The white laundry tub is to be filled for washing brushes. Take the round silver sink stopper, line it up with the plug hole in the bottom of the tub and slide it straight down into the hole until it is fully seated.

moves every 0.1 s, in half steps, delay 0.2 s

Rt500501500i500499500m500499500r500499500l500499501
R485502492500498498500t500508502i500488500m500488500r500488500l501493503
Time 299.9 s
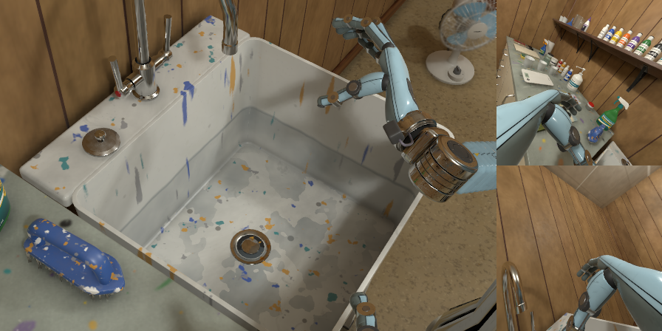C551 R544655428417542537521461590108t516523626i525655627m507655627r489656622l472656603e634681410 L521640311469532590592485537108t516477626i525345627m507345627r489344622l472344603e618680277

R463504476501494492500t500510502i500488500l500491503
R439508460502490486500t500510500i500488500m500488500r500488500l500489501
R422510450502484480500t500512500i500488500m500488500r500488500l500489499
R416512449503480473500t500510499i500488500m500488500r500488500l500489499e430506482
R414512451503478472500t500508499i500488500m500488500r500488500l500489500e424500500
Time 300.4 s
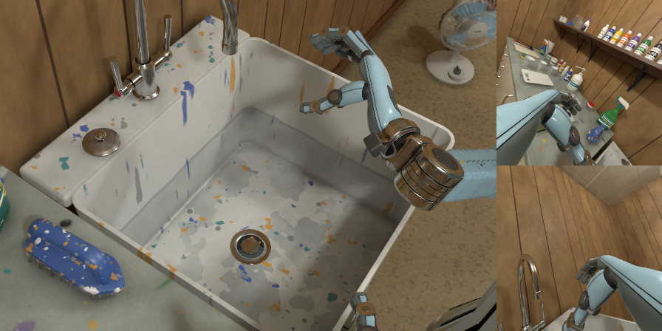C551 R531657420419550532510459590088t516535629i525639627m506639627r489639622l473641607e623683405 L521640311469532590592485537108t516477626i525345627m507345627r489344622l472344603e618680277

R416512455503478472500t500507499i500488500m500488500r500488500l500488500e426494502
R421510459503478472500t500509500i500488500m500488500r500488500l500488500e435492493
R425510460503476472500t500511500i500488500m500488500r500488500l500488500e441492491
R426510464503476470500t500512500i500495500m500495500r500495500l500495500e443490490
R426510468503478470500t500512499i500496500m500495500r500496500l500496500e443488492
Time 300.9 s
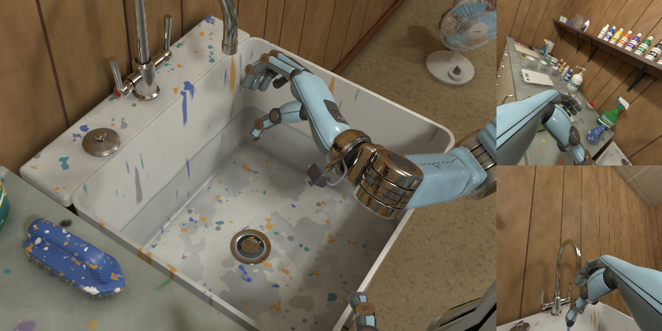C551 R511661408429568520483457589058t516547628i525621627m506621627r489621622l473623606e607683403 L521640311469532590592485537108t516477626i525345627m507345627r489344622l472344603e618679277

R426512470503478472500i500499500m500499500e443484494
R427512474503476472500t500502500i500495500m500497500e443482496
R427512478503476472500t500504500i500499500m500499500e441478498
R425514480503478472500t500505500i500497500m500498500e440474501
R424516486503478472500t500509499i500496499m500497499
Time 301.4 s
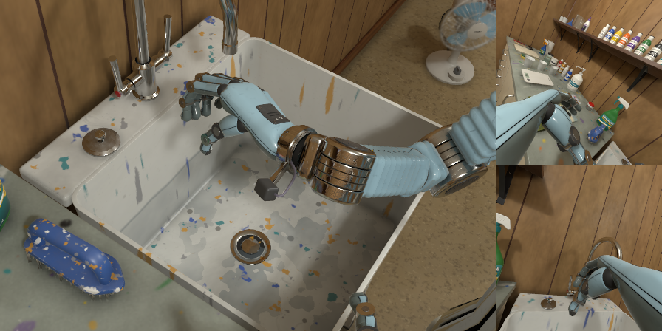C551 R491665399449585509453463580038t516560627i525614627m506615627r489616622l473618606e590679401 L521640311469532590592485537108t516477626i525345627m507345627r489344622l472344603e618679277

R423520495503478472500t500500499i500499500m500499500
R422522507503478472500t500498500i500503500m500501500
R426524524503478472500
R435526546503478472500t500499500i500502500
R443528565503478473500
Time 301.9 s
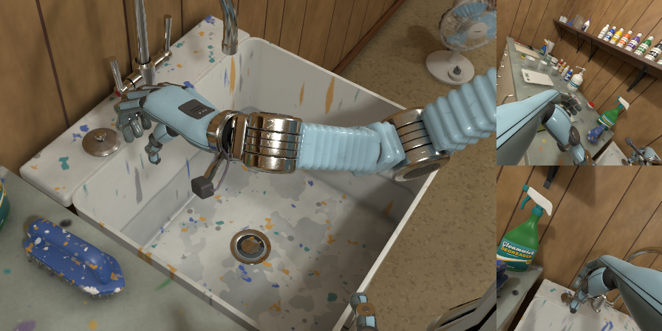C551 R471672397473596504429477567033t516564627i525613627m506613627r489616622l473618606e573670401 L521640311469532590592485537108t516477626i525345627m507345627r489344622l472344603e618680277

R450532578503478473500
R453538584503478473500
R453542584501480476500
R454548576502484482500
R457552565503488488500
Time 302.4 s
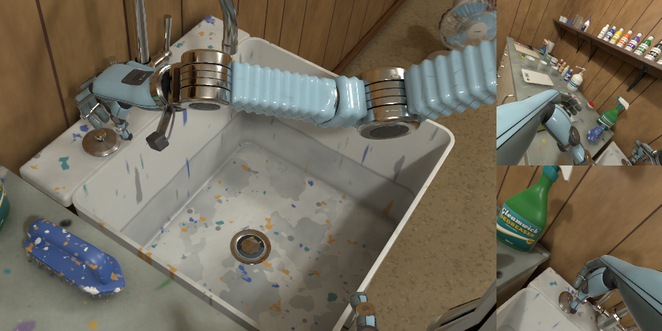C551 R456682416500600505413498550034t516564627i525614627m506614627r489616622l473618606e562658410 L521640311469532590592485537108t516477626i525345627m507345627r489344622l472344603e618680277

R467548548501494494500
R477536529500498498500
R488522515
hold
R500502504
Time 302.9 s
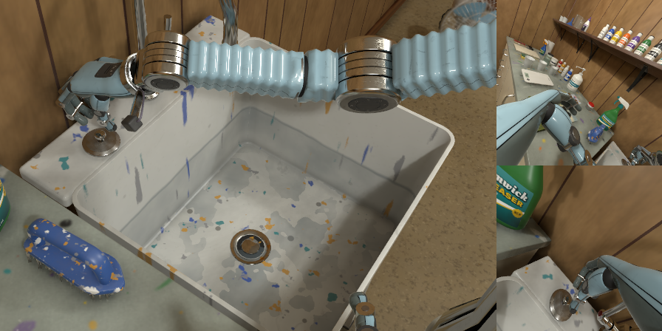C551 R447694429510599505410507543034t516564627i525614627m506614627r489616622l473618606e553646412 L521640311469532590592485537108t516477626i525345627m507345627r489344622l472344603e618680277

hold
Rt500501500i500499500m500499500r500499500l500499500
R500508500t500502500r500495500l500496500
R500522500502500502500t500505500i500497500m500498500
R500528500t500502500i500499500m500499500r500497500
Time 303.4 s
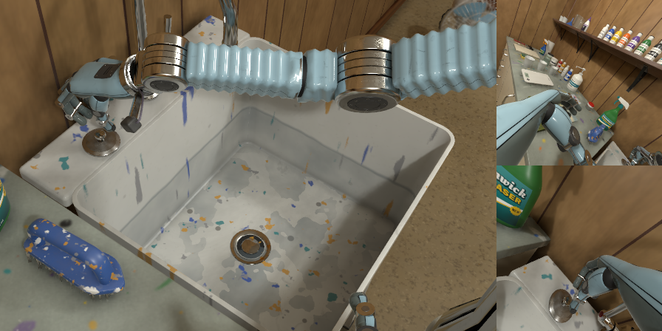C551 R447694429509599506410506543033t516564627i525614627m506614627r489615622l473617606e553646412 L521640311469532590592485537108t516477626i525345627m507345627r489344622l472344603e618679277

R502526500t500505499i500496500m500498500
R502520500t500500499i500498500m500498500
R502516500
R500510500t500499500
hold
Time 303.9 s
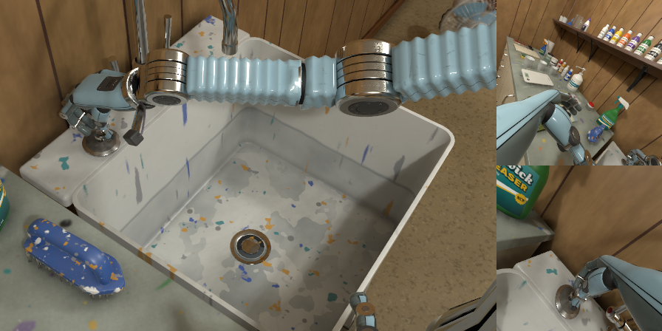C551 R447701430509599507410505543026t516568626i525610627m506611627r489611622l473614606e553646410 L521640311469532590592485537108t516477626i525345627m507345627r489344622l472344603e618679277

hold
R500498500i500499500m500499500r500499500l500499500
Rt500503502i500495500m500495500r500495500l500495500
Rt500504500
Rt500505499i500495500m500495500r500495500l500495500
Ri500495500m500495500r500495500l500495500
Rt500501501i500499500m500495500r500495500l500495500
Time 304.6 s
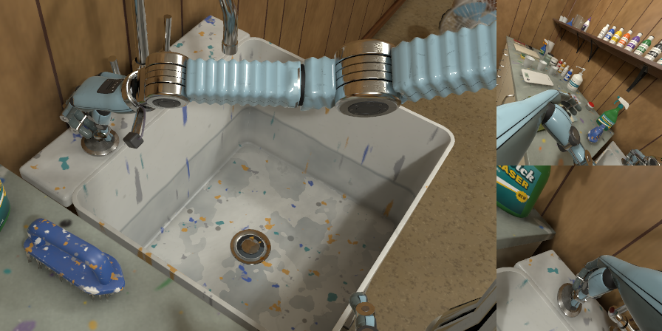C551 R447702430509599507410505543020t516570627i525606627m506607627r489607622l473610606e552646410 L521640311469532590592485537108t516477626i525345627m507345627r489344622l472344603e618679277

Rt500497501i500501500m500495500r500495500l500495500
Rt500502500i499494500r500492500l500492500
Rt501509496i499491499m500496499
Rm500498500
Rt501510495m500498499
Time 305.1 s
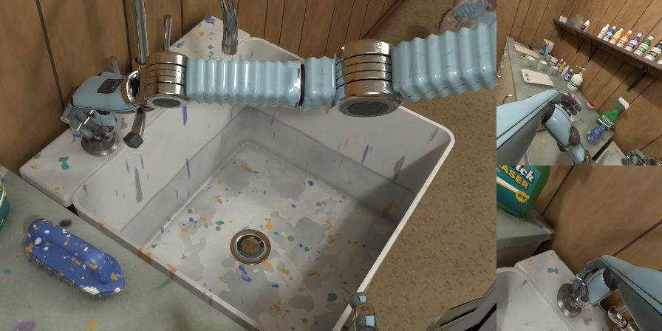C551 R447702430509599507410505543014t516571628i525603628m506600627r489597623l472600606e552646410 L521640311469532590592485537108t516477626i525345627m507345627r489344622l472344603e618679277

R506490497i499493498m500497499
R511478493t501509497
R521472486
R530472479t501510497i499492498m500496499
R536478476t501511496i499491498
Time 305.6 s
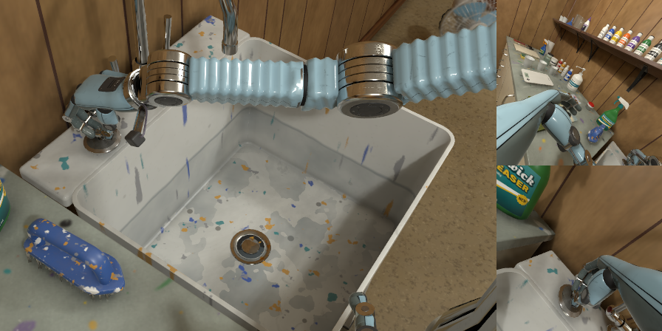C551 R448700429508599507410505543012t516573626i525602628m506601627r489595623l472598606e554648411 L521640311469532590592485537108t516477626i525345627m507345627r489344622l472344603e618680277

R534484478t502512496m500495499e526524515
R524492483
Rt502511496
Ri498490497
hold
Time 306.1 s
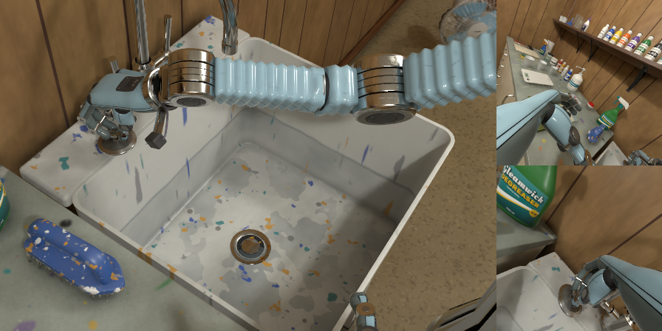C551 R456694424508599507410504543011t516574626i526602628m507601628r489595623l472597606e561656415 L521640311470532590592485537108t516477626i525345627m507345627r489344622l472344603e618680277

hold
R516496498500498500500
R541496491500494500500
R569500490498488500500
R590506492498482498500
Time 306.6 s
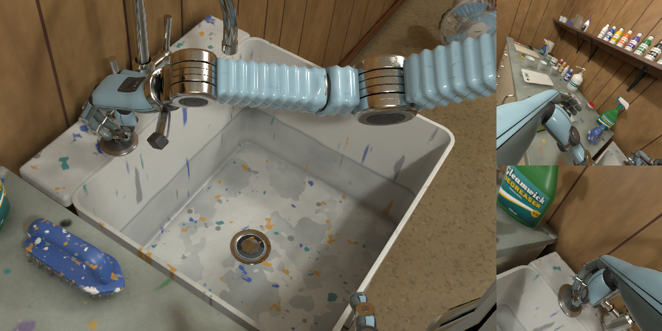C551 R457694423508599507410505543011t516574626i526602628m507601628r489595623l472597606e563657415 L521640311469532590592485537108t516477626i525345627m507345627r489344622l472344603e618680277

R598518495500476498500
R597530501500472498500
R590544512500470498500
R583556521498468498500
R574566528498468498500
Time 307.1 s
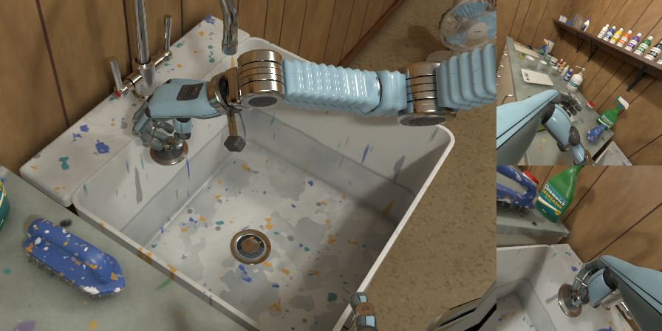C551 R481698422507599508403505525011t516574626i526602628m507601628r489595623l472597606e586668427 L521640311470532590592485536108t516477626i525345627m507345627r489344622l472344603e618680277

R562572533500468498500
R554578534500466498500
R552582534498466500500t503510496m499494497
R552584530498468500500
R551588524498470500500
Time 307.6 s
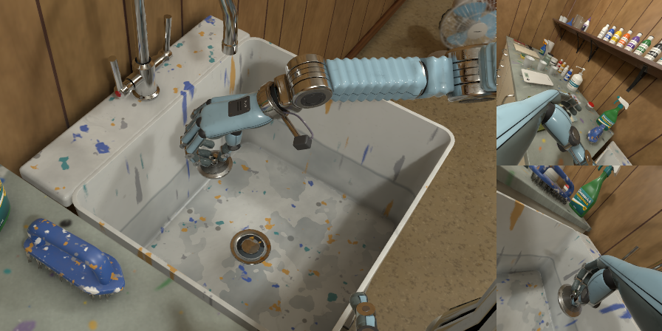C551 R501719430505599510401506490011t516574626i526602628m507601628r489595623l472597606e611665443 L521640311470532590592485537108t516477626i525345627m507345627r489344622l472344603e618680277

R548590513498472500500
R544590499500476500500m500496499
R540588483500480500500
R535586468500484500500
R528584465500490500500
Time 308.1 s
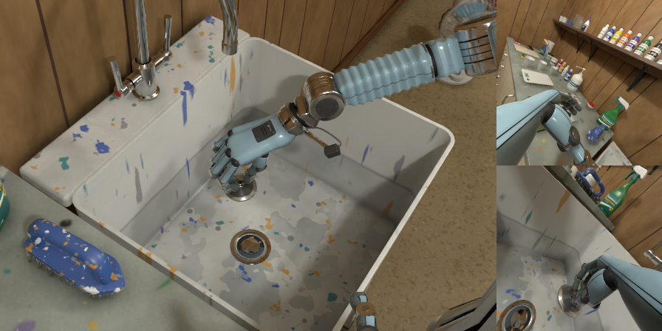C551 R512741433502599510406505466011t517574626i526602628m506600627r489595623l472597606e612659450 L521640311469532590592485537108t516477626i525345627m507345627r489344622l472344603e618680277

R521582468
R512570481
R505554489502500500500
R504534496
R502514498
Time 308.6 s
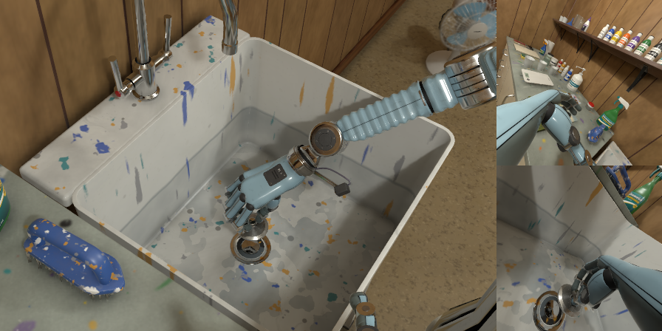C551 R519765425501600509409505458011t517574626i526602628m506600627r489595623l472597606e608671435 L521640311469532590592485537108t516477626i525345627m507345627r489344622l472344603e618680277

hold
hold
R500502500
R500516502
R500532502
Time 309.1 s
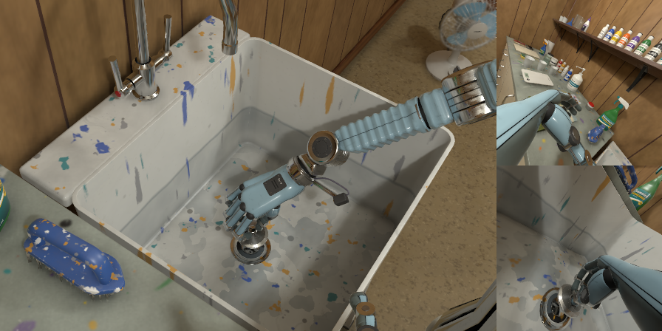C551 R519768425501599510409505458011t517574626i526602628m506600627r489595623l472597606e607672432 L521640311469532590592485537108t516477626i525345627m507345627r489344622l472344603e618680277

R500540502502500500500
R500540500
R500532500
R502522498
R500514500
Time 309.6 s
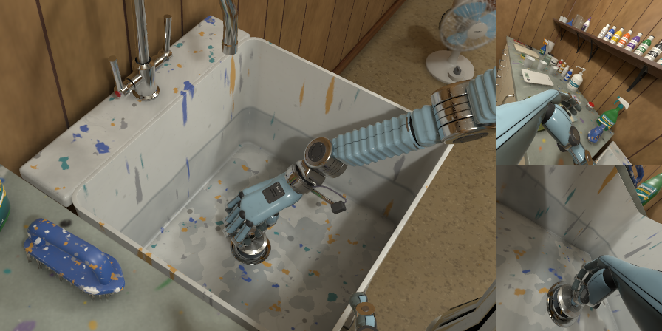C551 R519776425501599511409505458011t517574626i526602628m506600627r489595623l472597606e600675423 L521640311469532590592485537108t516477626i525345627m507345627r489344622l472344603e618680277

R500512500
R500510500500500498500
R500510500
hold
R502504498
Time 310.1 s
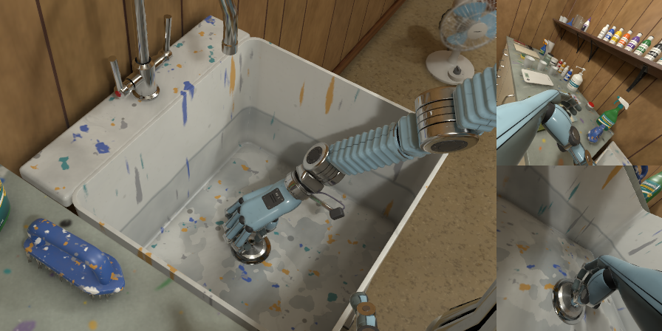C551 R520780425501599511409505458011t517573626i526601627m506599626r489595623l472597606e589674418 L522640311469532590592485537108t516477626i525345627m507345627r489344622l472344603e618680277

hold
hold
Rt501508498i498493499m500498500
R502502500t500503499i499498500m500499500
Rt500499500i500501500m500501500r500501500l500501500
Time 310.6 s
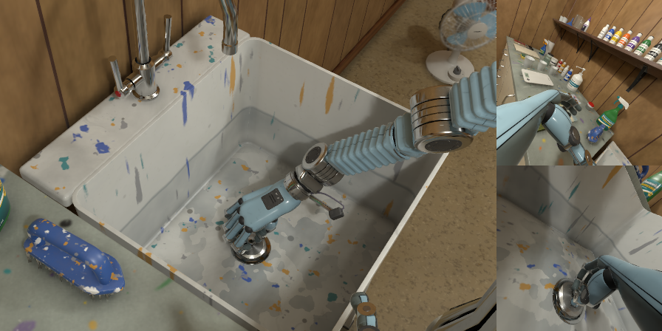C551 R520781425501599511409506458011t517573626i526601627m506599626r489595623l472597606e590674418 L522640311469532590592485537108t516477626i525345627m507345627r489344622l472344603e618680277

R502500500t500497500i501504500m500503500r500504500l500504500
Rt500497502i501506500m500505500r500506500l500506500
R500496502t500487500i501516501m500514501r500523500l500518502
R499478506t500481500i501530500m500529500r500531500l499530501
R499454506t500472500i500540500m500535501r500539499l498540500
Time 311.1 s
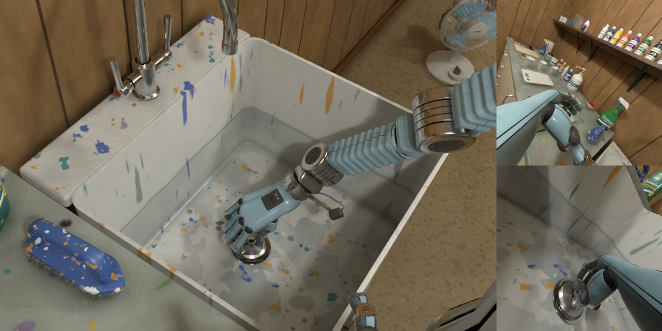C551 R520781425502599511409506458017t516569627i526603626m506602626r489599623l472601606e591675419 L521640311469532590592485537108t516477626i525345627m507345627r489344622l472344603e618680277

R498426502t500471501i498538498m500532499r500535500l500537496
R500408498498500500500t500473499i498520500m500525500r500525499l502522496e562452604
R502402498488500497500t500483498i499509500r500513499e534436603
R500402502475500493500t500491498m501507500r500505499l501502498
R497404508471500489500i500501500
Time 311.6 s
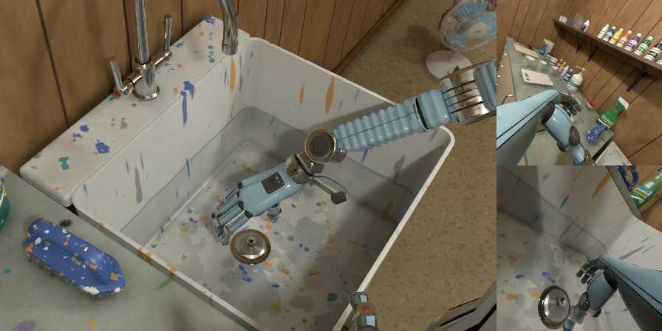C551 R519766426502599511409507459103t516532629i525654627m506648628r489651623l471654605e607670436 L521640311470532590592485536108t516477626i525345627m507345627r489344622l472344603e618679277

R495410511466500488500t500498499
R493418513464500488500t500499499
R491422513466500488500
R491426513466498488500
R491428513467500490500
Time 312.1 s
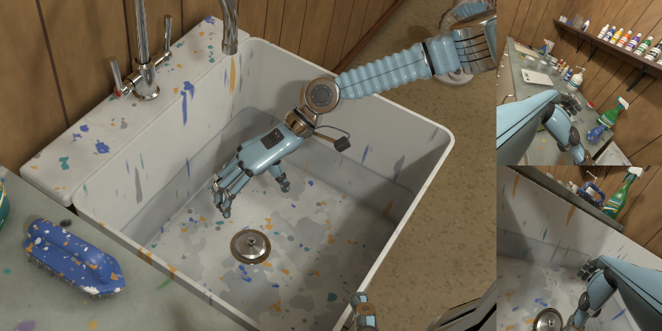C551 R519739427513597482410504457108t516523626i525655627m507655628r489656622l472656603e610656452 L521640311469532590592485537108t516477626i525345627m507345627r489344622l472344603e618680277

R491430513467500490500
R492428515464500488500
R492426515464500488500e473478511
R493424513466500488500
R492420515470500487500
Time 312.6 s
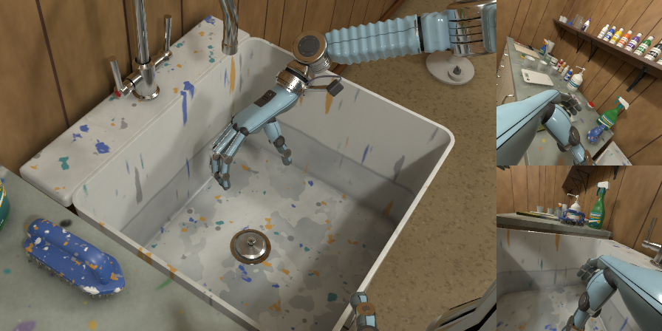C551 R518719429524585453410500456108t516523626i525655627m507655628r489656622l472656603e605651455 L521640311469532590592485537108t516477626i525345627m507345627r489344622l472344603e618680277

R491420513473500489500
R493434511479500492500
R497452508485500496500
R498472504
hold
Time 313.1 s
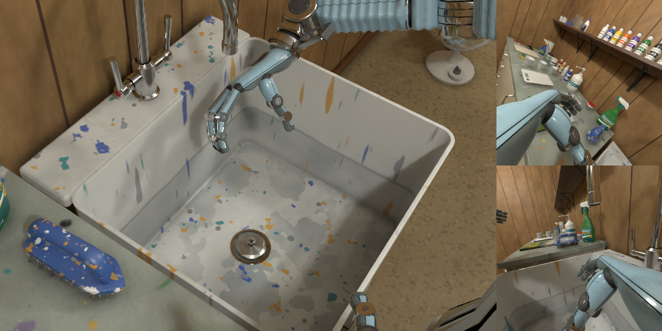C551 R516699431531569435410499456108t516523626i525655627m507655628r489656622l472656603e601647457 L521640311469532590592485537108t516477626i525345627m507345627r489344622l472344603e618680277

hold
hold
hold
hold
hold
